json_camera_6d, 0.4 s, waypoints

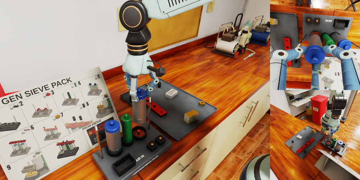R 12 12 578, 3 83 56, -97 15 -17, 43, tips 0 -31 146, 26 14 146, -25 15 146. Base. Camera 570, -2 -83 -55
{"arm": {"position": [0.012, 0.012, 0.578], "rotation": [0.222, 0.537, -0.814, -0.974, 0.149, -0.168], "gripper": 0.043, "thumb": [0.000, -0.031, 0.146], "index": [0.026, 0.014, 0.146], "middle": [-0.025, 0.015, 0.146]}, "base": [0.000, 0.000, 0.000]}

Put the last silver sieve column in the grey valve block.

{"arm": {"position": [0.014, 0.052, 0.604], "rotation": [0.222, 0.538, -0.813, -0.975, 0.145, -0.170], "gripper": 0.028, "thumb": [0.000, -0.010, 0.137], "index": [0.000, -0.003, 0.132], "middle": [-0.001, 0.001, 0.133]}, "base": [0.000, 0.000, 0.000]}
